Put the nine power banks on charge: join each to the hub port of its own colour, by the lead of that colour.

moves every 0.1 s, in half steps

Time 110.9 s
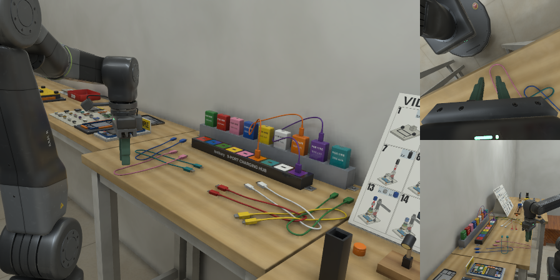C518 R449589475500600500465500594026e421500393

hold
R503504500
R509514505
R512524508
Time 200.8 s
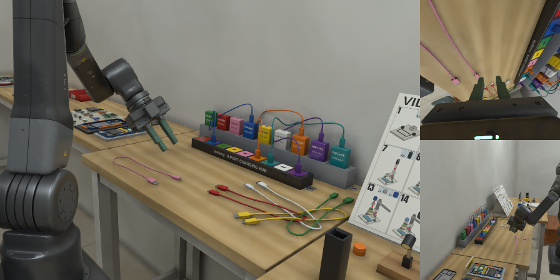C518 R477582484560577478568465565027e425477429

R487518467448482513500
R490518472454486512500
R493520475462488512500
R496524478474494508500
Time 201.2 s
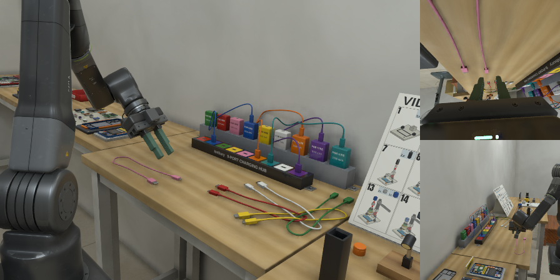C518 R475586479556573460562494578027e425479438

R500526482482498505500
R501520490490500502500
R501510496
R501504499
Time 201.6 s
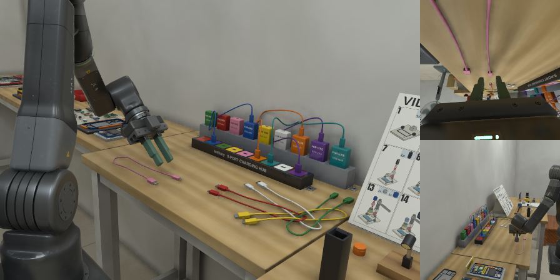C518 R475590477555571456562500578027e425481443

R501504499
hold
hold
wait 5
R512504489
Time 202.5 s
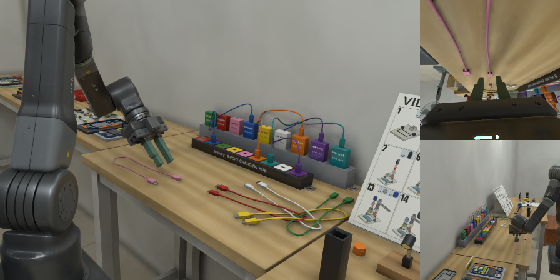C518 R475590477555571456562500578027e426482444

R523510480
R530514476500502500500
R528516474
R523514480
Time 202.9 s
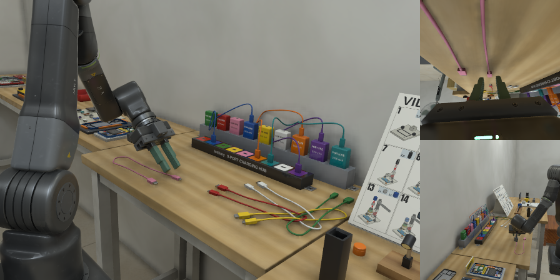C518 R481593473555571455563500578027e428482444

R515514486
R507514493
R503512497
R500510500
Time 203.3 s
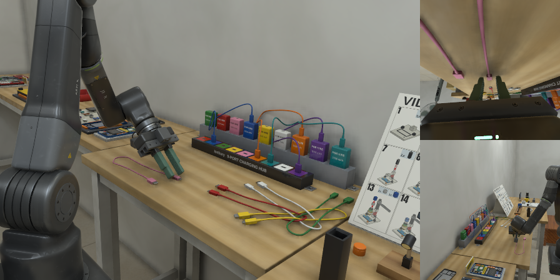C518 R483596471555571455563500578027e430483446

R500508500
hold
R500504497
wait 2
R500502497500500500473
hold
